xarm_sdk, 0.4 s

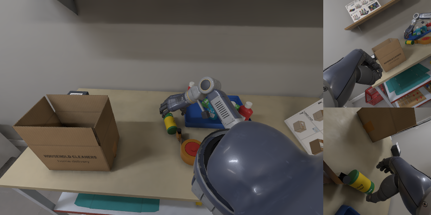R 428 -482 123, 32 -21 -92, 61 79 3, 82, tips 15 -2 124, 21 96 125, 4 95 125, -13 96 122, -28 97 106. L 397 342 353, 9 -50 -86, -51 72 -47, 0, tips 15 -41 123, 22 -51 125, 5 -49 125, -13 -51 122, -28 -53 109. Base. Head -45 41. Camera 92 -60 630, 53 -54 -65, -71 -70 0
right.set_servo_cartesian([428.3, -481.7, 123.3, 178.1, 22.3, 141.4])
right.set_gripper_position(730)
right.move_thumb(14.8, -2.0, 124.5)
right.move_index(21.1, 95.6, 125.2)
right.move_middle(4.4, 95.3, 125.0)
right.move_ring(-12.7, 96.1, 121.6)
right.move_little(-27.6, 96.8, 106.2)
left.set_servo_cartesian([397.0, 341.8, 352.6, -151.5, -10.9, -150.9])
left.set_gripper_position(0)
left.move_thumb(14.9, -41.5, 123.4)
left.move_index(21.7, -51.1, 125.4)
left.move_middle(4.5, -49.4, 124.6)
left.move_ring(-12.6, -50.9, 121.9)
left.move_little(-27.9, -52.6, 109.0)
base.move(0.0, 0.0, 0.0)
head.move(-45.3, 40.7)

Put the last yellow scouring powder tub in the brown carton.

right.set_servo_cartesian([426.9, -480.1, 112.9, 179.8, 25.2, 146.5])
right.set_gripper_position(727)
right.move_thumb(14.8, -1.9, 124.5)
right.move_index(21.0, 95.2, 125.1)
right.move_middle(4.4, 95.5, 125.0)
right.move_ring(-12.6, 96.2, 121.5)
right.move_little(-27.3, 96.3, 106.2)
left.set_servo_cartesian([397.1, 341.6, 352.6, -151.5, -10.8, -150.9])
left.move_thumb(14.8, -43.7, 122.3)
left.move_index(21.2, -48.2, 124.3)
left.move_middle(4.6, -48.5, 124.3)
left.move_ring(-12.6, -51.3, 121.9)
left.move_little(-27.9, -53.0, 109.0)
base.move(0.1, 0.0, 0.0)
head.move(-45.2, 40.8)
